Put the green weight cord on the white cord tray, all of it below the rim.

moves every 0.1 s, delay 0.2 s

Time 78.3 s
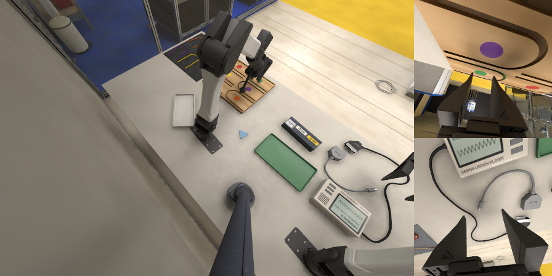C565 R656629261499600501439498579075 L567645405551573545432502574040

hold
hold
hold
L496508503500497501500
L498504501507500501500
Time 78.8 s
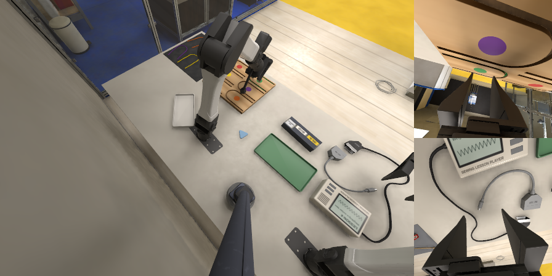C565 R656629261499600501439498579075 L568645407553569549432501573040

L501500500513503501500
L501499499515504502500
L502494500514504501500
hold
L503488504509502499500
hold
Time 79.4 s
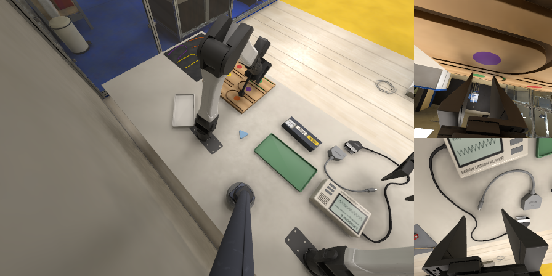C565 R656629261499600501439498579075 L568647406553567552434495575040

hold
L501490503
hold
hold
hold
hold
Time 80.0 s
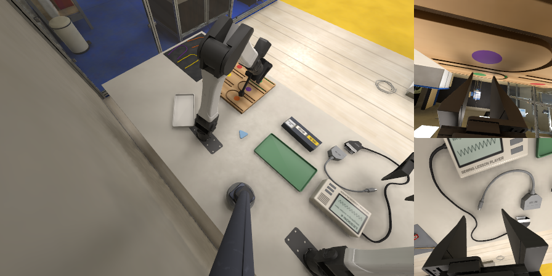C565 R656629261499600501439498579075 L569647406555564554435492576040

L500492497503498499500
L499492492501497498500
hold
L499492493
hold
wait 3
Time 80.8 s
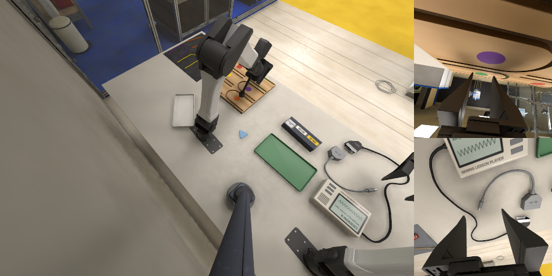C565 R656629261499600501439498579075 L569646405555564554434493575040

hold
L495506493498498502500
L491517489495498504500
L487525484493498507500
L481531478490498509500
L472539468486498513500
L464546459481498517500
L461554456479498519500
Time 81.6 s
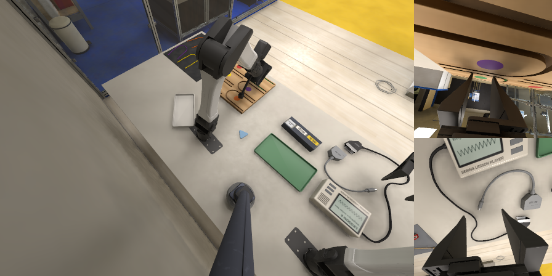C565 R656629261499600501439498579075 L567648403553566553434493575040

L459559455478498520500
L459560455477498521500
hold
L460559455
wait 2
L460558456478498520490
L460558456478498520490
L460558455478498520490
L461558455478499520490
L461558455478499520490
L461558455477499520490
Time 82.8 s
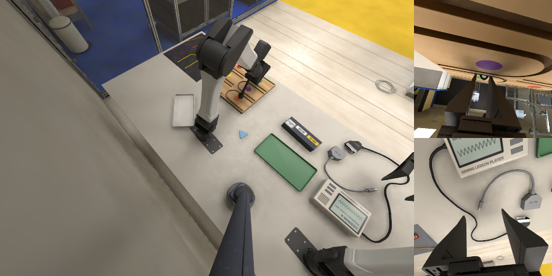C565 R656629261499600501439498579075 L567649403552567553434493575021

L461558454477499520492
L461558455477499520494
hold
L461558455
hold
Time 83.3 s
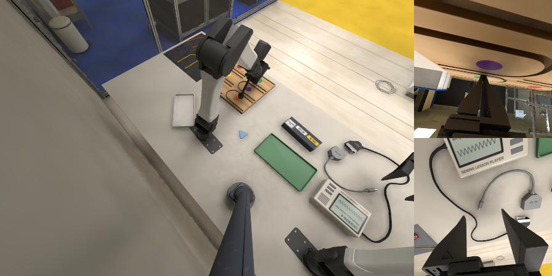C565 R656629261499600501439498579075 L567649403553566553434493575004

hold
L472542468484499514500
L482527480490500509500
L491512489495500504500
L499499496499501501500
L502484497499503501500
L503469497499504501500
L501454498
L498440499
L493427499501502499500
L487420497500501500500
L478418496499499501500
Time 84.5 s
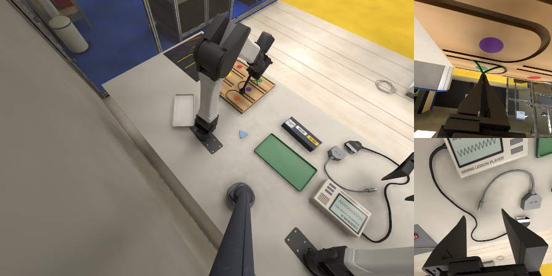C565 R656629261499600501439498579075 L567639404553567552434493575003

L469418495497496502500
L461421494496494503500
L453426493496492503500
L442434493495490504500
L432443492495487505500
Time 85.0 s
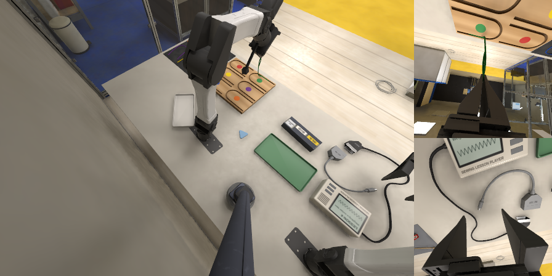C565 R656629261499600501439498579075 L562608408551563558430492571003

L422453492495484506500
L416464489496482508500
L412481484494480509500
L411495479493479510500
L411503474492478510500
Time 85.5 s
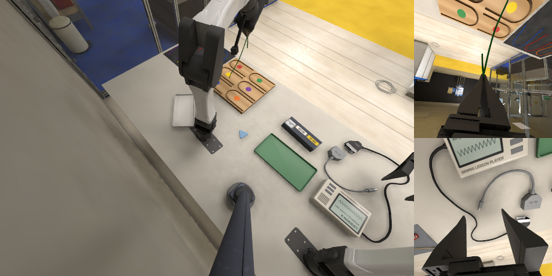C565 R656629261499600501439498579075 L538589411537566565418490556003

L413504470493477510500
L415506463493477509500
L417507456492476509500
L420508449492476509500
L424507443492475509500
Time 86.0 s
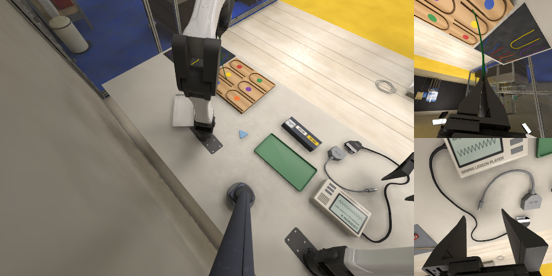C565 R656629261499600501439498579075 L508588405513571569406487532003

L431508436491475509500
L437508431489474508500
L446509426488474508500
L453509423487475507500
L464510426486477506500
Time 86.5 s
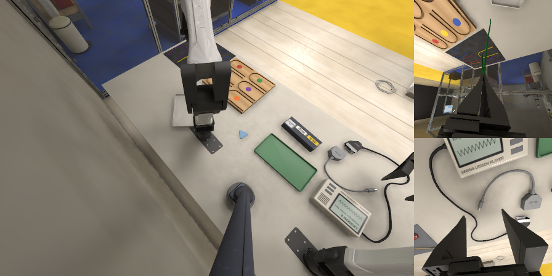C565 R656629261499600501439498579075 L481588388485575565402480501003

L474510432487480504500
L484509444488484503500
L490509455489488502500
L495508468
hold
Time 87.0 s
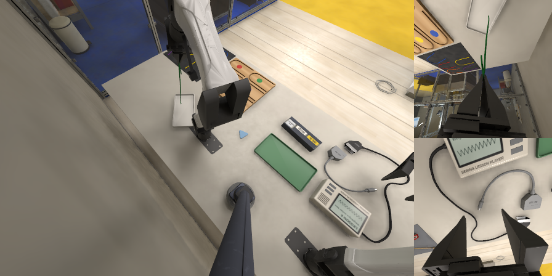C565 R656629261499600501439498579075 L469589367466579551406474476003

hold
hold
hold
hold
hold
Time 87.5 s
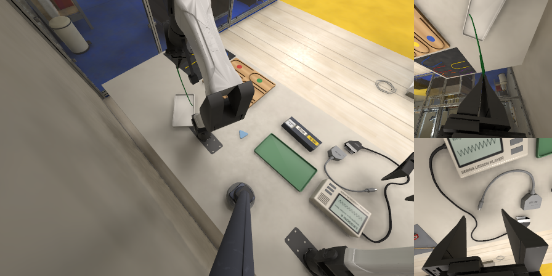C565 R656629261499600501439498579075 L468590363464581547407473474003

hold
L495511502496497500500
L491519512495495499500
L488532511491494497500
L485541507487492495500
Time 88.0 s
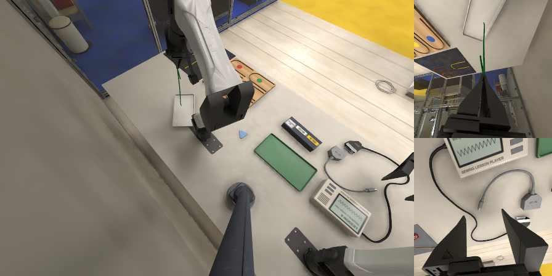C565 R656629261499600501439498579075 L468590363464581546407473474003

L487543492484489494500
L490542477481486492500
L493539466480484491500
L496539459480482489500
L502540456478481487500
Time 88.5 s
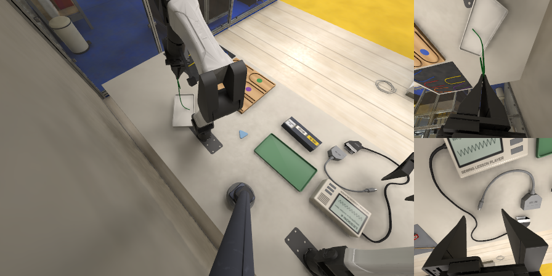C565 R656629261499600501439498579075 L465604362468590528408476470003

L507542456478482486500
L514541461479487486500
L519540470480493487500
L517538488484501490500
L513537506489508494500
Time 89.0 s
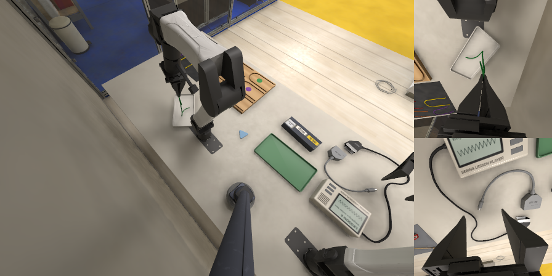C565 R656629261499600501439498579075 L465618349478597502411481458003

L509533518491515496500
L506530525493519497500
L504529528491521496500
L504531530489521495500
L499532535488519495500
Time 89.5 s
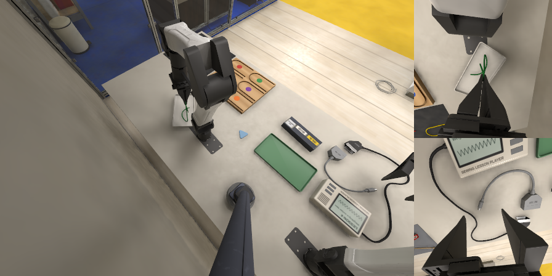C565 R656629261499600501439498579075 L472629351487599489405485473003

L494533541488517496500
L488533545488513496500
L485533548488512496500
L486529542485511495500
L489524533482511494500
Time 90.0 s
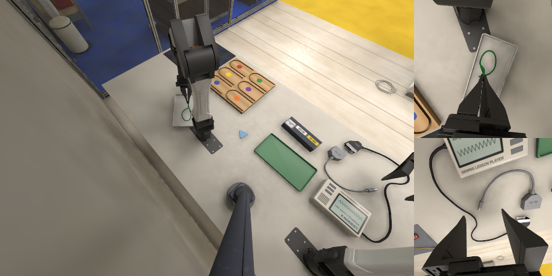C565 R656629261499600501439498579075 L473641361493596472401491495003

L492518527482510495500
L494512522484509495500
L496505512487507497500
L497500504490506498500
hold
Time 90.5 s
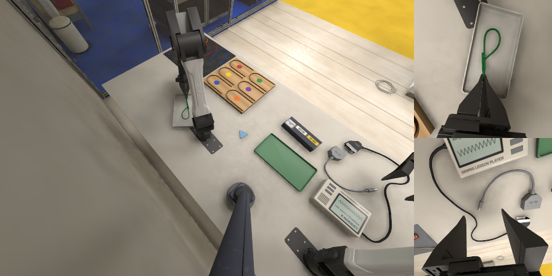C565 R656629261499600501439498579075 L469651375496590457400497504003

hold
hold
hold
L498499499496503500519
hold
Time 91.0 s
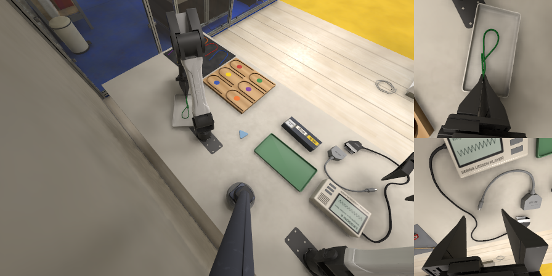C565 R656629261499600501439498579075 L469650375496588453400499506003

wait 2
L499497500497503500500
L504487501501500499500
L510474502505497497519
L510463497510497496500
L510452493515499495529
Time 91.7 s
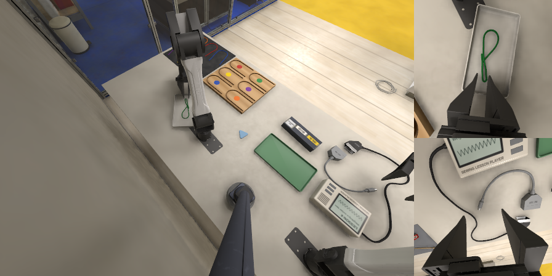C565 R656629261499600501439498579075 L469650375496588453400499506022

L508446491520500496500
L507447488520501496517
L505454489518501496500
L503461495516501497500
L503473498511501497500
